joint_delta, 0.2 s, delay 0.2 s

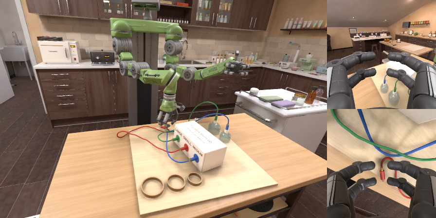R joints -15 36 48 17 136 125 -154, 639 -50 40, 0 0 -100, 57 -82 0, 21, tips 19 -18 130, 18 18 130, -18 18 131, -18 -18 131. L joints 33 0 74 44 103 -81 52, 677 306 329, 83 -56 2, -56 -83 -2, 20, tips 19 18 131, 18 -18 130, -18 -18 131, -18 18 131. Torso joints 665. Base. Camera 1339 -356 479, -85 34 -41, 35 94 5

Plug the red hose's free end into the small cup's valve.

R501490506504497500504501t500499500i500500500m500500500r500500500 L500499500501500500500500t500500500i500500500m500500500r500501500 B500500500
